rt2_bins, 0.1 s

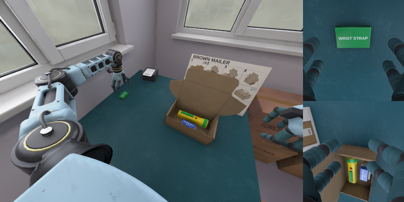R 469 -183 240, 34 2 -94, -94 -6 -34, 39, tips 19 -27 131, 19 28 131, -19 27 131, -19 -28 131. L 469 545 81, 0 0 -100, 99 14 0, 91, tips 19 54 131, 19 -53 132, -19 -54 132, -19 53 132. Base. Head 35 46. Camera 119 47 536, 57 40 -72, 57 -82 0

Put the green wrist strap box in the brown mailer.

0 128 128 128 128 128 128 166 128 128 128 128 128 128 128 128 128 128 128 128 128 128 120 128 128 130 47 128 128 128 128 128 128 128 128 128 128 128 128 128 128 128 128 128
